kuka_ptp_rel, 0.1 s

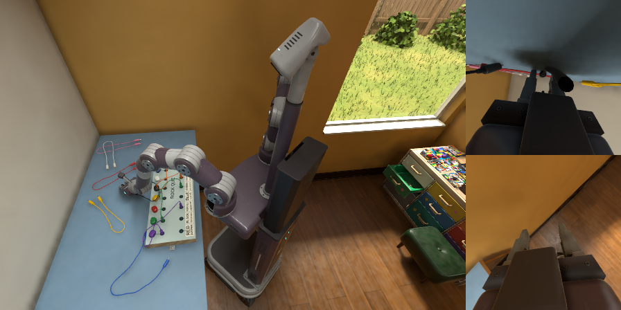R joints 62 -9 23 126 2 6 12, 234 -517 259, 26 -48 -84, -95 -28 -13, 60. L joints 21 50 43 69 163 37 6, 610 362 18, 81 13 -57, -16 99 0, 28. Torso joints 669. Base. Camera -296 585 1043, 44 -56 -70, -76 -65 5

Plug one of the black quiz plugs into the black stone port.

; hold
